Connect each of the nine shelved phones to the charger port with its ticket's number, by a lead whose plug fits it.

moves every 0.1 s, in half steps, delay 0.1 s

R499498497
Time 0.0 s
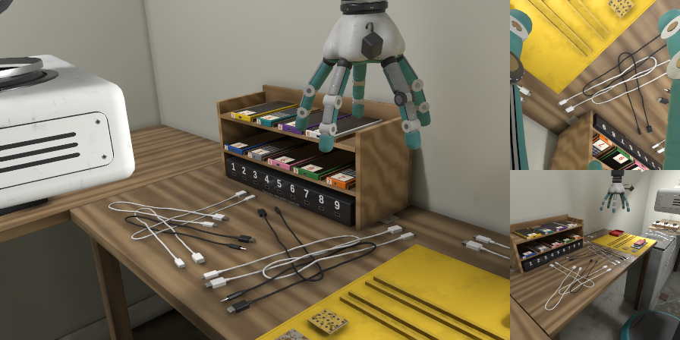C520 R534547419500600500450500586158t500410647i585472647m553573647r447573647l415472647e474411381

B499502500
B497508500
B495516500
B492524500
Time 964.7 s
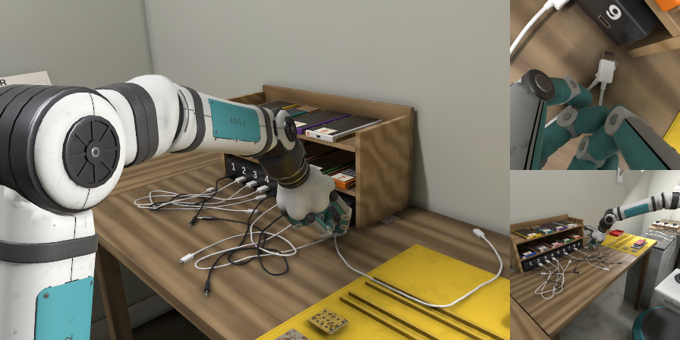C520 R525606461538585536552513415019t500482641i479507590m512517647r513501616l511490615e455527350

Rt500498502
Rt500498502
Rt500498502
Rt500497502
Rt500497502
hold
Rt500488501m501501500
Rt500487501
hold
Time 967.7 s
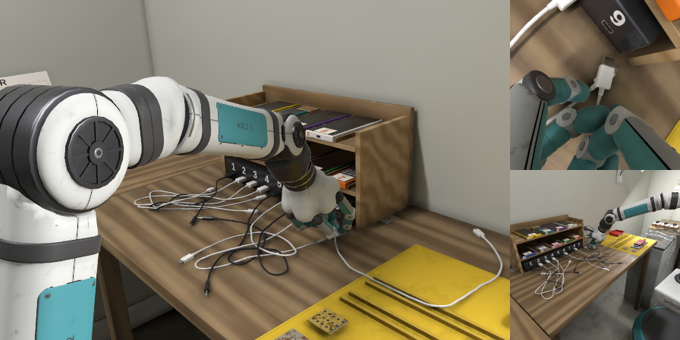C520 R527607462535584541561512422021t500478645i479507591m512517647r513501616l511490615e456527350

R513508505502480497500
R507510504504486497500t500501499
R503512502t500501499
R503510499t500501499
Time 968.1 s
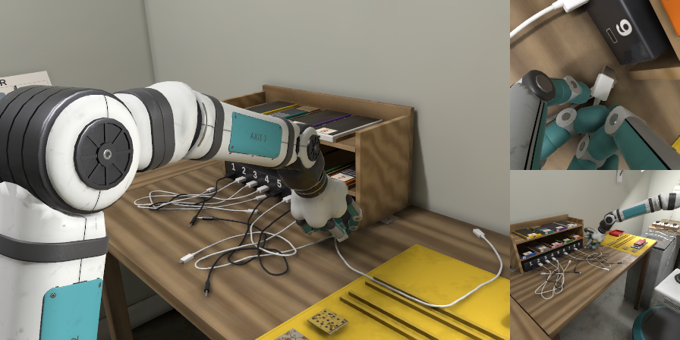C520 R530610463531583547571512431020t500479644i479507591m512517647r513501616l511490615e458528351

R500506500500500500500t500501499
hold
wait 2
R499498497t500502502m499498500
hold
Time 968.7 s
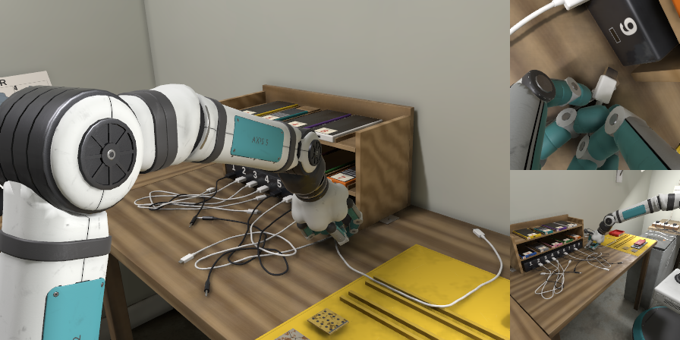C520 R530611464531583547571512431019t500481643i479507591m512517647r513501616l511490615e458528352

Rm498498500
Rt500502501m498498500
Rt500502501
Rt500502501m499498500
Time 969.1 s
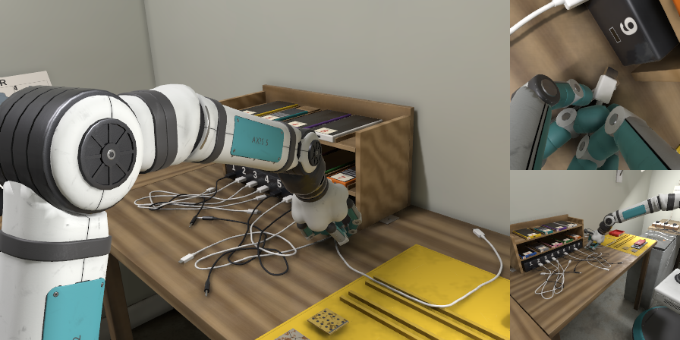C520 R530611464531583547571512431016t500483645i479507591m510514647r513501616l511490615e458528352

Rt500502501m499498500
Rt500502501m499498500
Rt500503500m498498500
Rt500504499
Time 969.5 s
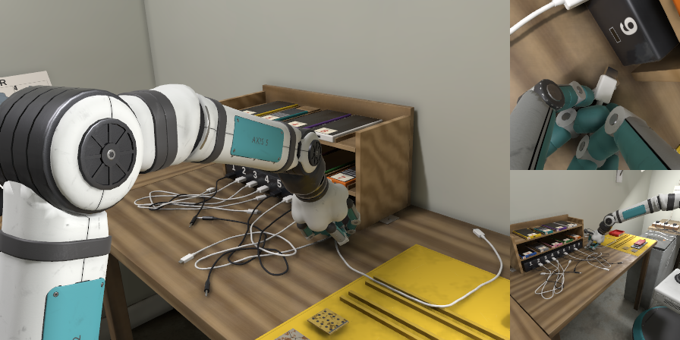C520 R530611464531583547571512431013t500485647i479507591m509512647r513501616l511490615e458528352

Rt500505498m498498500
Rt500506498m499498500
Rt500506498m499498500
Rt500506497m498497499
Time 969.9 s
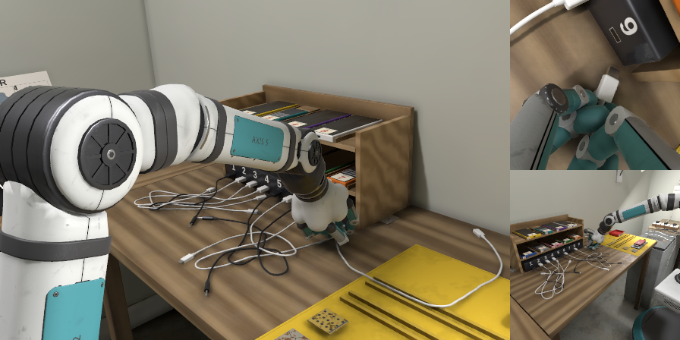C520 R530611464531583547571512431008t500490645i479507591m508511647r513501616l511490615e458528352

Rt500508496
Rt500508496m498497499
Rt500508496
R499496497l502504496
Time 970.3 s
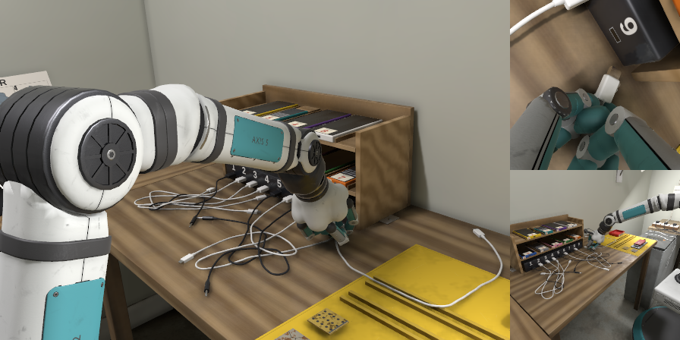C520 R530611464531583547571512431005t500493644i479507591m507510647r513502616l511491615e458528352

R499494497
R501490498
R501484498t500508495
R499486497
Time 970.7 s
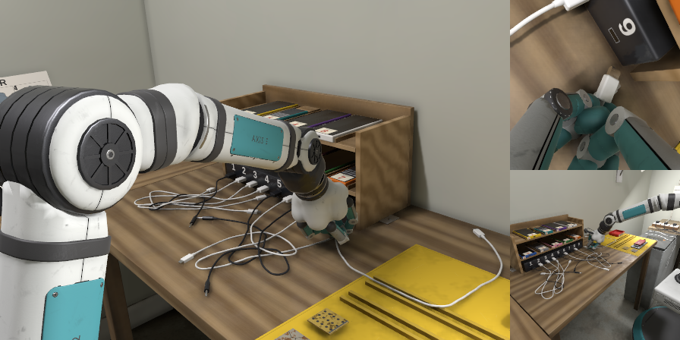C520 R530610464531583547571512431005t500494644i479507591m507510648r513502616l511491615e458528352

hold
hold
R496498503498506499500
R493498508497512496500
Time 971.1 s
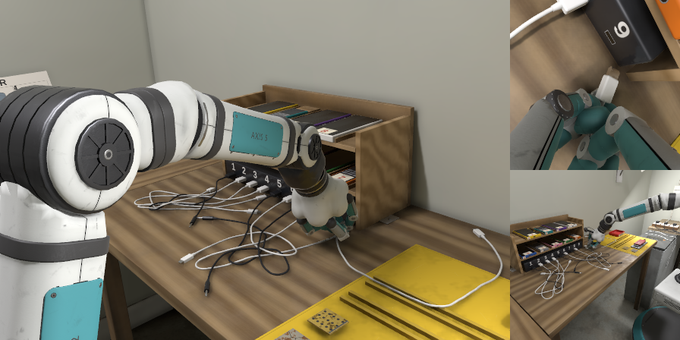C520 R530609464531583547571512431004t500495644i479507591m506510648r513502617l511491615e458528351

R490498513495520493500
R489496516495526493500
R487496520495528493500
R488496521493528492500
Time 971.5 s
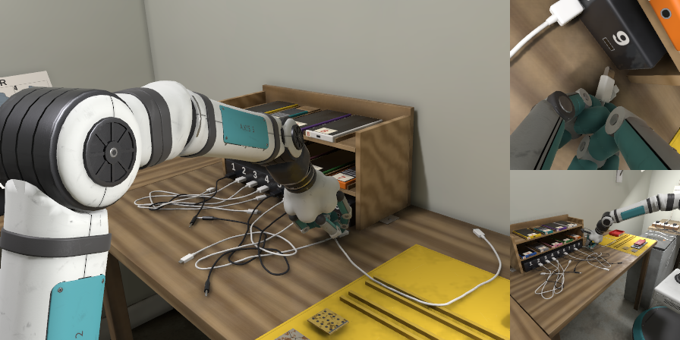C520 R528609467542583537559506419004t500495643i479507591m506511648r513502617l511491615e457530357

R489498519492528493500
R489498519492528493500
R489498519492528493500
R489500519492528493500
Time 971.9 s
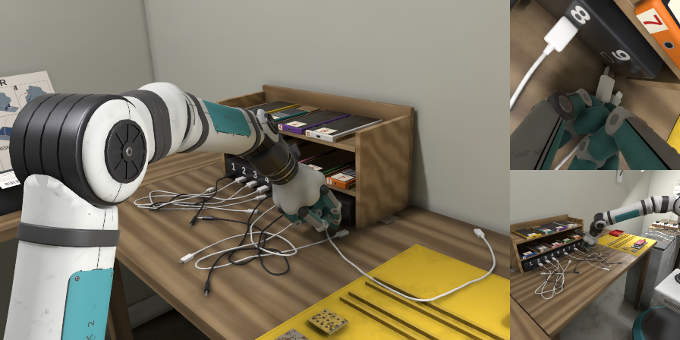C520 R526609471553582522540498409004t500496643i479507591m506511648r513502617l511491615e458533366

R491500516494522494500
R494500510496516495500
hold
hold
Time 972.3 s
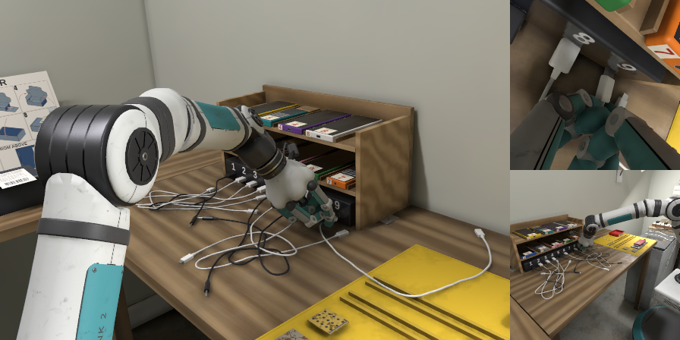C520 R525609474558581510526493404004t500496643i479507591m506511648r513502617l511491615e458537373

R501496498
hold
hold
R499498497
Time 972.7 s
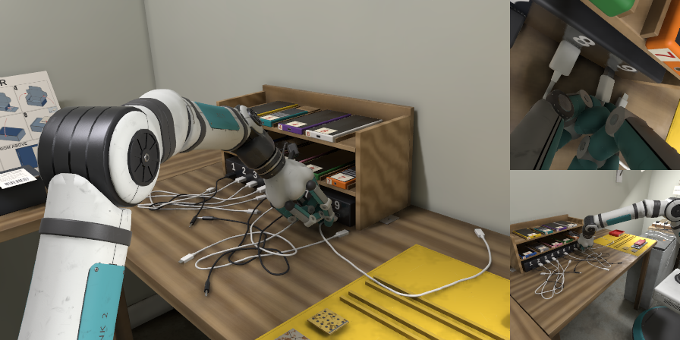C520 R525609474558581510526493404004t500496643i479507591m506511648r513502616l511491615e458537373

R497498496
R497498498496502495500
R495498497493502492500
R496500500493502487500
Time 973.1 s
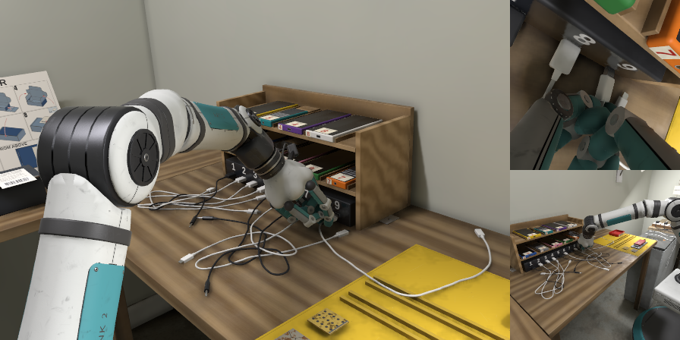C520 R524609474560579508525491404004t500495643i479507590m507511648r513502616l511491615e457538374

R496500500490502485500
R496500500490502485500
R497500501490502485500
R497500501488502484500
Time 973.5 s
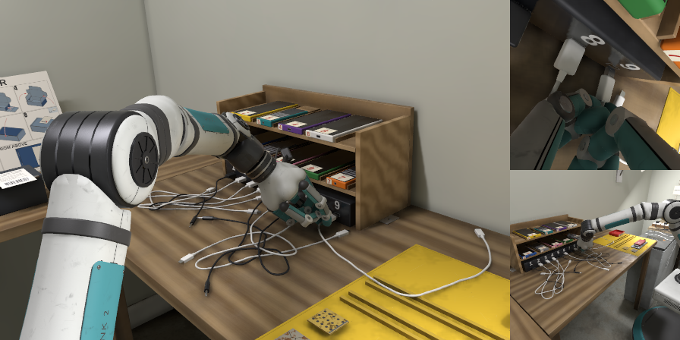C520 R524609475567574503523483404004t500496643i479507590m507511648r513502616l511491615e456539377

R497500501490502485500
R497498498492502489500
R497498498493502492500
hold
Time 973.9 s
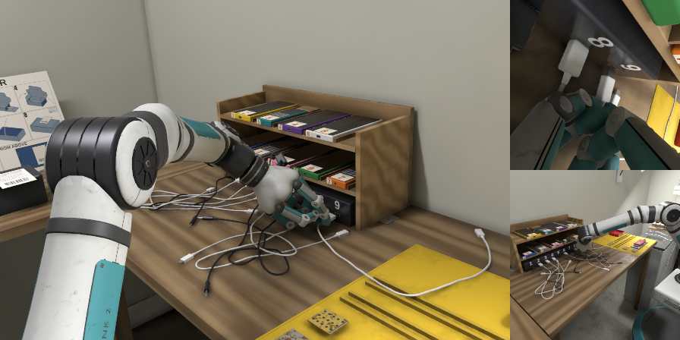C520 R524610475575567496519473406004t500496643i479507590m507511648r513502616l511491615e455542381

hold
hold
R502498497
hold
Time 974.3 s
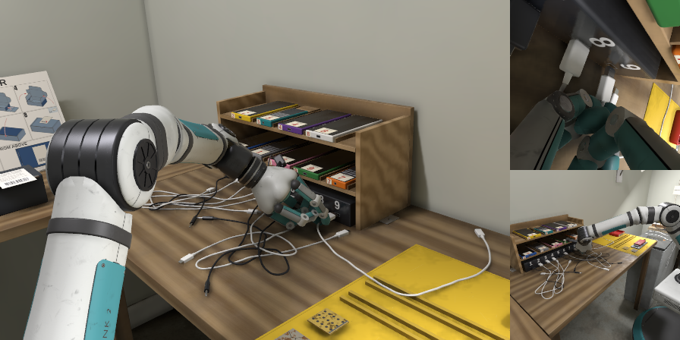C520 R523609475576565495518471406004t500496643i479507590m507511648r513502616l511491615e455542382

R504500497
hold
hold
R501498498
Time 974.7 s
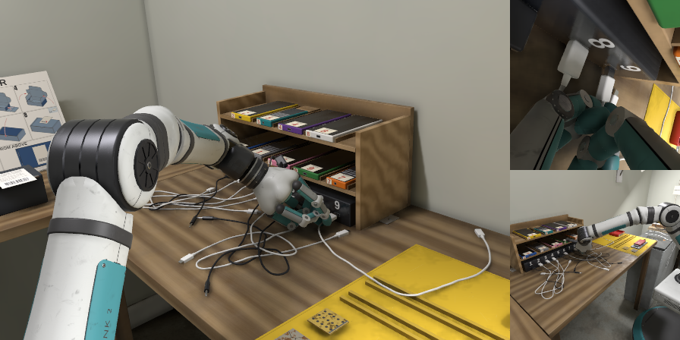C520 R524610475576565495518471406004t500496643i479507590m507511648r513502616l511491615e455542382

R503498499
R503498499
R502498501
Rt500502498r499495496l502504496
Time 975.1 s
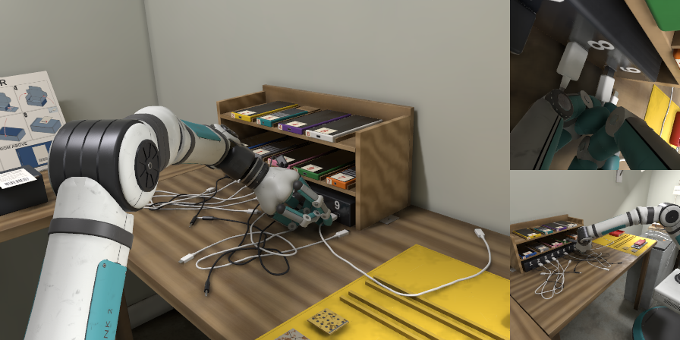C520 R524610475576565495518471406004t500496643i479507590m507511648r513502616l511491615e456543382

R504498500
R504498500t500499500
R503498502503500499500t500497501l502504496
Rt500496501
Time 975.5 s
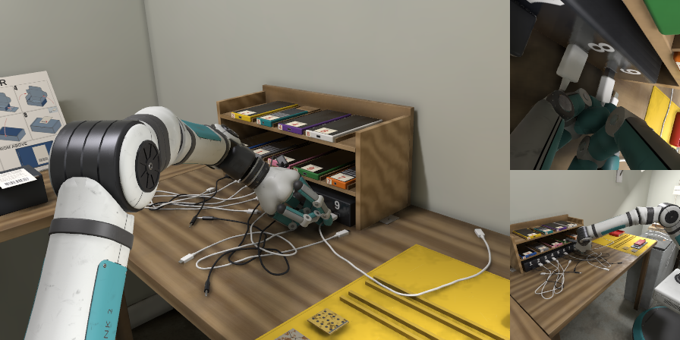C520 R525610475576565495518472406004t500496642i479507590m506511648r513502616l511491615e456543382

hold
hold
hold
hold
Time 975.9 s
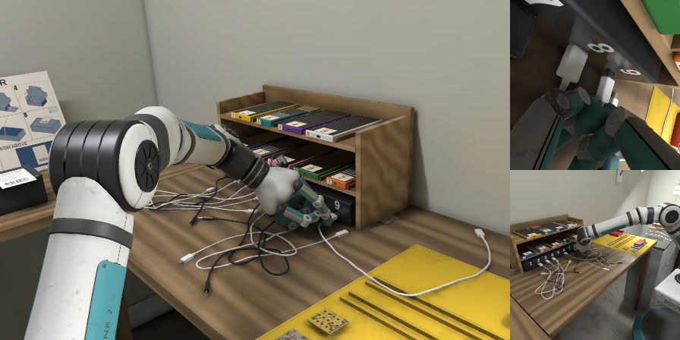C520 R525610475576565495518472406004t500495642i479507590m506510648r513502616l511491615e456543382

hold
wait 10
R504496500505500503500t500504498r499497498l501503498
R504496500508500507500
R504496500510500508500t500504498
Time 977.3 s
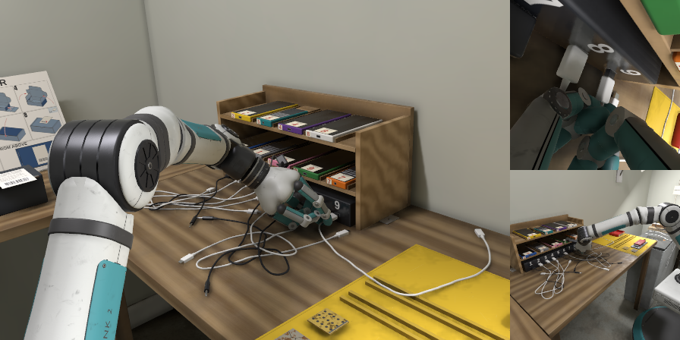C520 R525610475575566496519473405004t500495641i479507590m506511648r513502617l511491615e456542381

R503498499510500508500t500504498
R503496499510500508500t500504498
R503496499510500508500
R504496497510500506500
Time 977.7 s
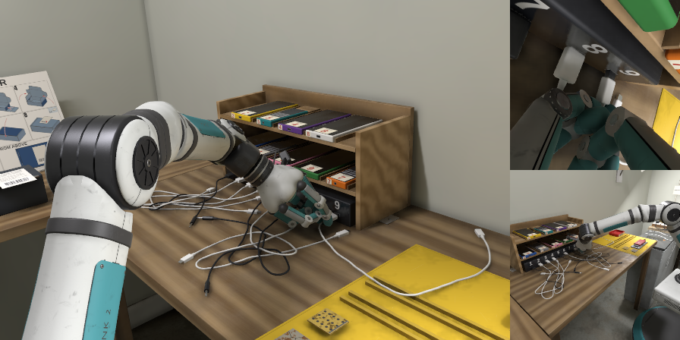C520 R525610476571570501520481404003t500496641i479507591m506511648r513503617l510491615e456541379

R504496497510500506500
R504496497510500508500
R503496499510500508500
R503496499510500508500
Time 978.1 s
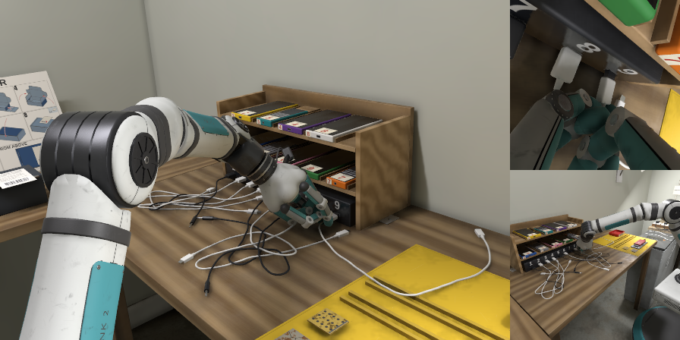C520 R525610476567574506521488403004t500496641i479507591m506512648r512503617l510491616e457539376

R504496497510500508500
hold
hold
hold
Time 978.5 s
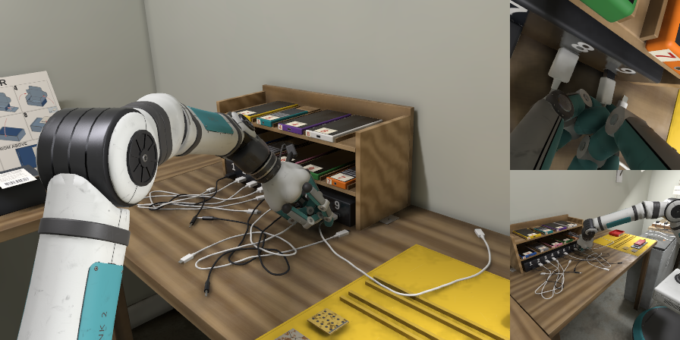C520 R525610475564576510521495402004t500497641i479507591m506512648r512503617l510491616e457538374

Rt500500499r499495496l502504496
R502496501499500497500t500499500
R503498499497500496500
R503500499496500495500t500501499
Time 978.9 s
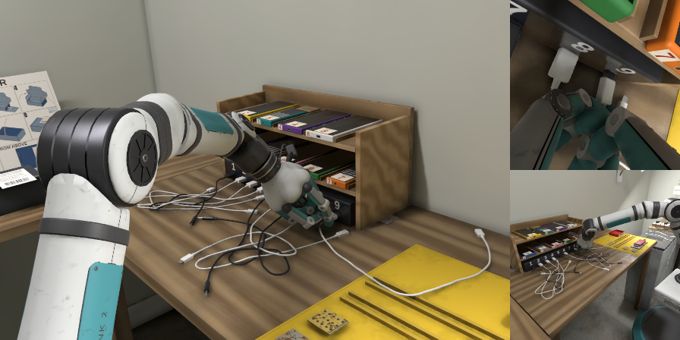C520 R525609476564576509521494402004t500496640i479507591m506511648r512503617l510491616e457538374

Rt500502498
R503500499497500498500t500504497
R502500501497500498500
R501500503497500496500
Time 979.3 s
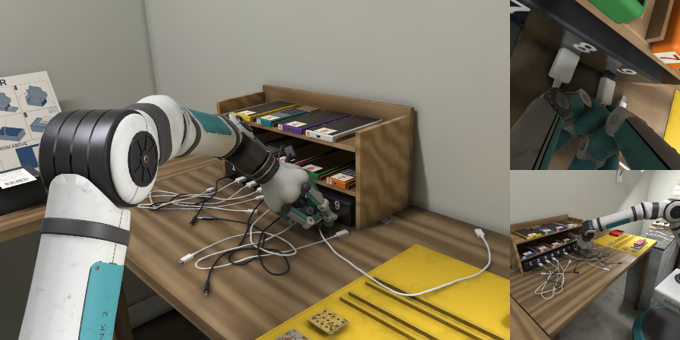C520 R525610475566575507521491403003t500496640i479507591m506511648r512503617l510491615e457538376

R502498501497500496500
R502498501496498495500
R502496501
R502496501497500498500
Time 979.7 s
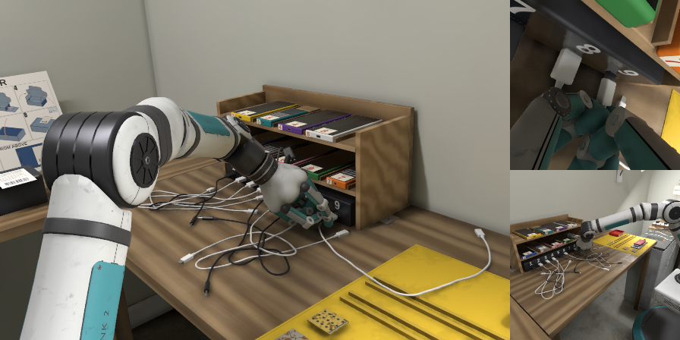C520 R525610476568573505521487403003t500497639i479507591m505512648r512503617l510492615e457539377

R503498499497500498500
R503500499497500496500
hold
R500500500
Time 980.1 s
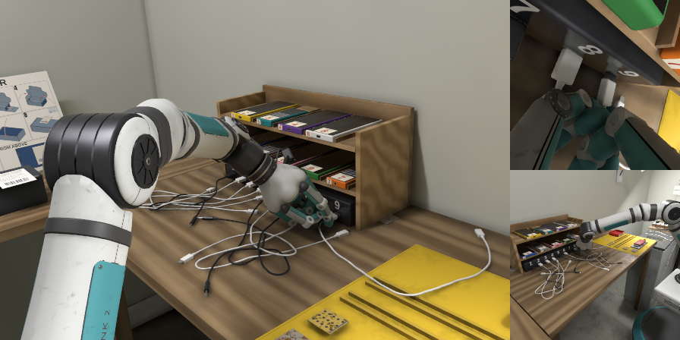C520 R525610476569572503520485403003t500497639i479507591m505512648r512503617l510492615e457540378

hold
hold
hold
R503496499498498499500r499497498l501503498
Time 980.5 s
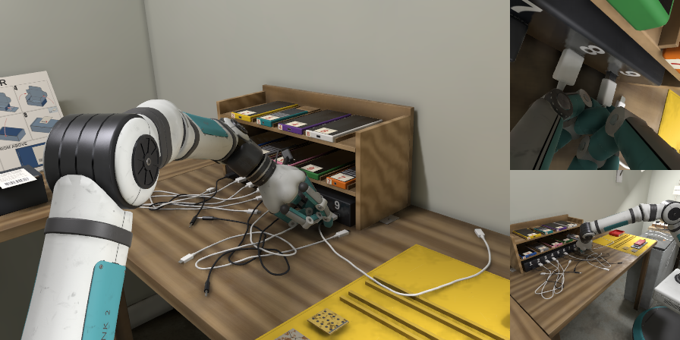C520 R525610476570572503520485403003t500497639i479507591m505512648r512503617l510492615e457540378

R503496499497496498500t500504498
R503496499497496496500
R503498499497496496500
Rm500495499
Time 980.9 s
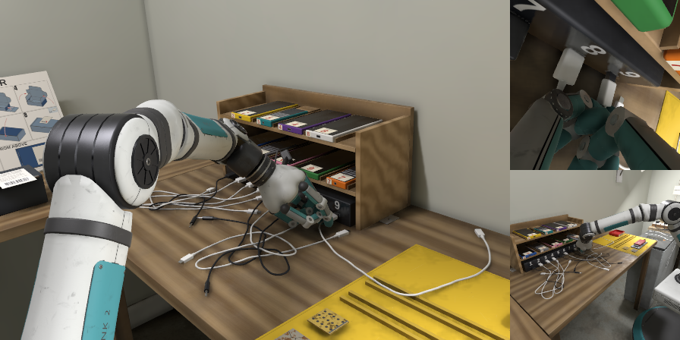C520 R525610476571571503522482404003t500498639i479507591m505512648r512503617l510492616e456540378

R503500499497498498500
R502500501497496498500
R502500501497496496500t500502499r499497498
R502498501497496496500
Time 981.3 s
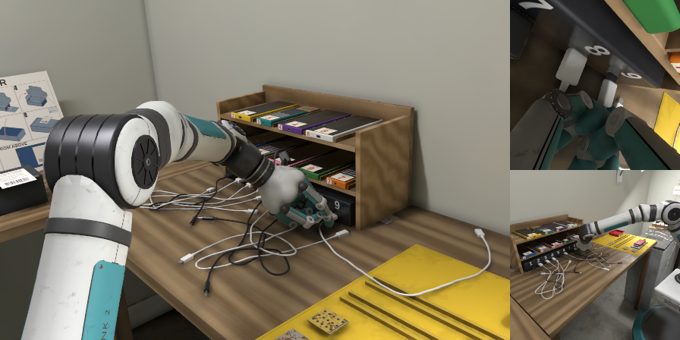C520 R525610476572570503524480405002t500498639i479507591m505512648r512504617l510492616e456540379

R502496501497496498500t500503498
R503496499497496498500t500504498
hold
R503498499499498497500t500503499
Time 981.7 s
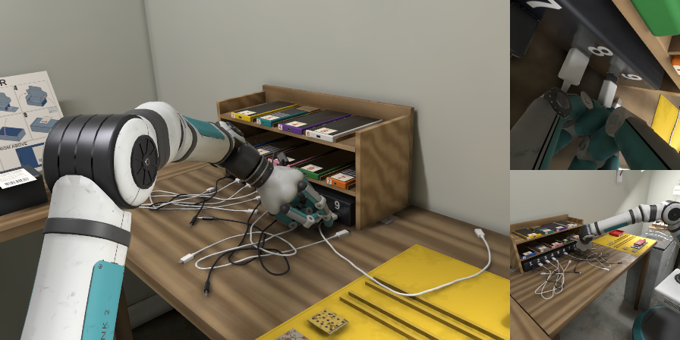C520 R525610476573569503525477406003t500498639i479507591m504512648r512504617l510492615e456540379

hold
hold
R504496500502500501500t500499500r499495497l502504496
R504496500503500502500t500498500
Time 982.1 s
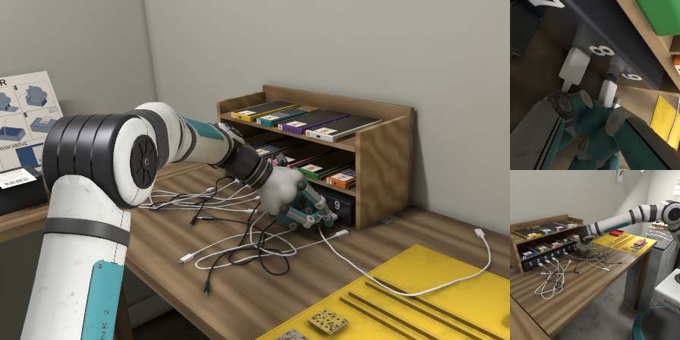C520 R525610476573568503526477406003t500498640i479507591m504513648r512504617l510492616e456540379

R504496500505498503500t500497501
R506498501505498503500
R506498501505500503500t500499500
R506500501505500503500t500500499
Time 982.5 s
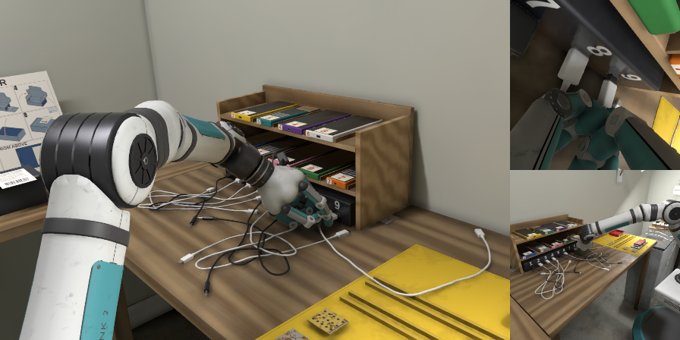C520 R525610476572570505526480406002t500497639i479507591m504511648r512504617l510492616e456540377

R505500503504500505500
R505498503504500505500
R504498505505500503500
R504496505505498503500t500505497
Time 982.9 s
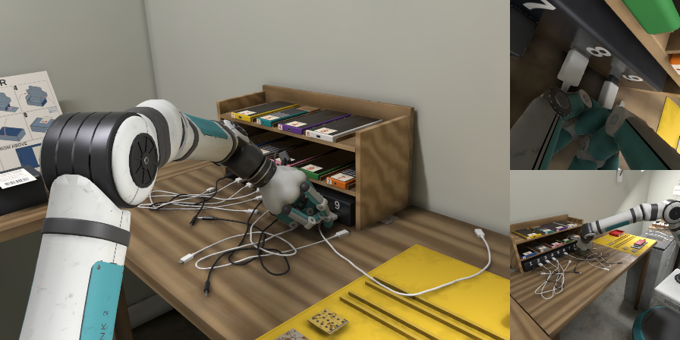C520 R525611476569572507526483405001t500498638i479507591m502511647r512504617l510492616e457539377

R507494504505498503500t500506497
R508494502505500503500t500506497
Rt500506497
hold
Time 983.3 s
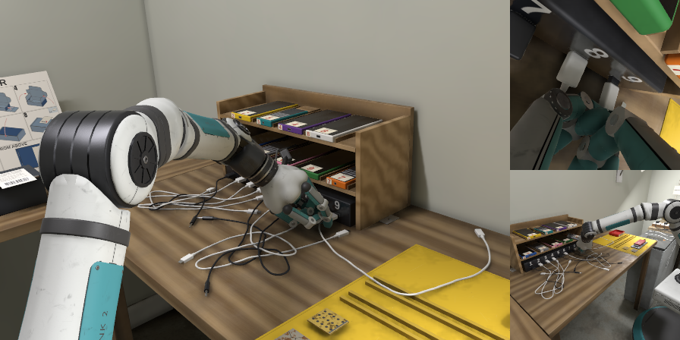C520 R525610477568573509527487405001t500499637i479507591m502512647r512504617l510493616e457539376

R505498503503498499500
R505498503
hold
hold
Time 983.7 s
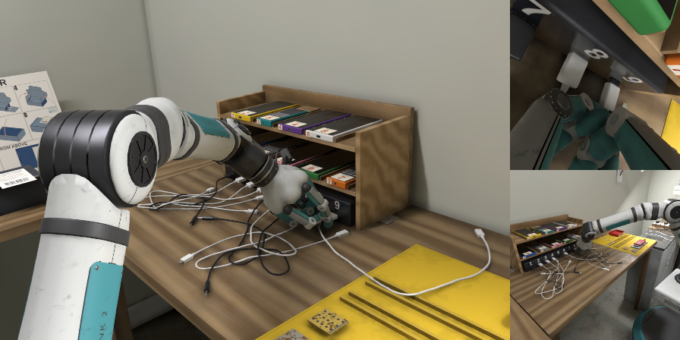C520 R525611477568573510527487405001t500500638i479508590m502512647r512504617l510493615e457539376

hold
hold
hold
hold
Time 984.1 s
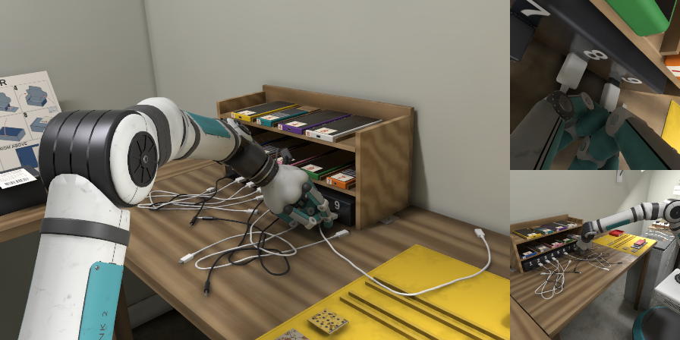C520 R525611477568573510527488405001t500500637i479508590m501512647r512504617l510493616e457539376

hold
hold
hold
hold
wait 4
